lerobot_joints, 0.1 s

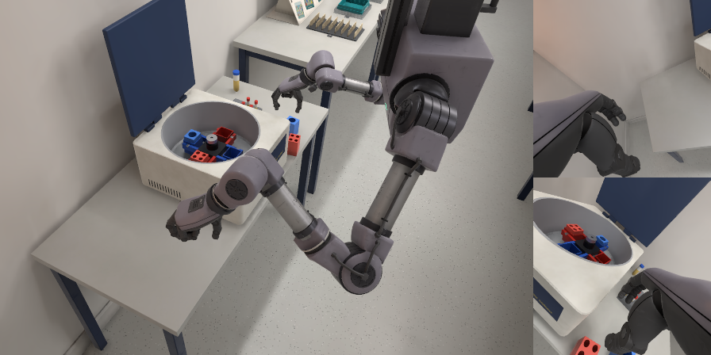R joints -26 20 138 3 -77 27, 334 -336 225, 0 0 -100, 98 -20 0, 61, tips 15 9 124, 24 85 126, 5 85 125, -11 40 66, -27 38 59. L joints 19 40 122 38 -98 20, 504 400 400, 0 0 -100, -100 0 0, 62, tips 15 -8 125, 24 -85 125, 5 -85 126, -11 -40 66, -27 -38 59. Torso joints 527. Base. Camera 326 979 1183, 4 -70 -71, -100 -9 4
{"right_j1.pos": -25.9, "right_j2.pos": 20.2, "right_j3.pos": 138.1, "right_j4.pos": 2.6, "right_j5.pos": -76.6, "right_j6.pos": 26.6, "right_grip.pos": 63, "right_thumb_x.pos": 14.8, "right_thumb_y.pos": 9.0, "right_thumb_z.pos": 124.3, "right_index_x.pos": 23.9, "right_index_y.pos": 84.5, "right_index_z.pos": 125.7, "right_middle_x.pos": 5.0, "right_middle_y.pos": 84.8, "right_middle_z.pos": 125.4, "right_ring_x.pos": -11.3, "right_ring_y.pos": 39.9, "right_ring_z.pos": 65.8, "right_little_x.pos": -27.1, "right_little_y.pos": 37.9, "right_little_z.pos": 59.1, "left_j1.pos": 19.3, "left_j2.pos": 40.1, "left_j3.pos": 122.1, "left_j4.pos": 38.0, "left_j5.pos": -97.5, "left_j6.pos": 20.0, "left_grip.pos": 64, "left_thumb_x.pos": 15.3, "left_thumb_y.pos": -8.4, "left_thumb_z.pos": 124.7, "left_index_x.pos": 23.9, "left_index_y.pos": -84.9, "left_index_z.pos": 125.5, "left_middle_x.pos": 5.0, "left_middle_y.pos": -85.0, "left_middle_z.pos": 125.6, "left_ring_x.pos": -11.3, "left_ring_y.pos": -39.8, "left_ring_z.pos": 66.2, "left_little_x.pos": -27.0, "left_little_y.pos": -37.6, "left_little_z.pos": 59.3, "t1.pos": 527.3, "forward.pos": 0.0, "left.pos": 0.0, "turn_left.pos": 0.0}

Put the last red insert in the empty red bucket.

{"right_j1.pos": -34.7, "right_j2.pos": 22.2, "right_j3.pos": 133.1, "right_j4.pos": 1.4, "right_j5.pos": -63.1, "right_j6.pos": 29.1, "right_grip.pos": 64, "right_thumb_x.pos": 14.7, "right_thumb_y.pos": 9.2, "right_thumb_z.pos": 124.3, "right_index_x.pos": 24.1, "right_index_y.pos": 85.0, "right_index_z.pos": 125.6, "right_middle_x.pos": 5.0, "right_middle_y.pos": 84.7, "right_middle_z.pos": 125.4, "right_ring_x.pos": -11.4, "right_ring_y.pos": 39.9, "right_ring_z.pos": 65.4, "right_little_x.pos": -27.4, "right_little_y.pos": 38.0, "right_little_z.pos": 59.2, "left_j1.pos": 19.4, "left_j2.pos": 40.0, "left_j3.pos": 122.0, "left_j4.pos": 37.8, "left_j5.pos": -97.5, "left_j6.pos": 19.8, "left_grip.pos": 64, "left_thumb_x.pos": 15.4, "left_thumb_y.pos": -8.3, "left_thumb_z.pos": 124.7, "left_index_x.pos": 24.2, "left_index_y.pos": -85.2, "left_index_z.pos": 125.5, "left_middle_x.pos": 5.0, "left_middle_y.pos": -85.1, "left_middle_z.pos": 125.7, "left_ring_x.pos": -11.5, "left_ring_y.pos": -39.8, "left_ring_z.pos": 65.5, "left_little_x.pos": -27.3, "left_little_y.pos": -37.7, "left_little_z.pos": 59.0, "t1.pos": 527.3, "forward.pos": 0.0, "left.pos": 0.1, "turn_left.pos": 0.0}
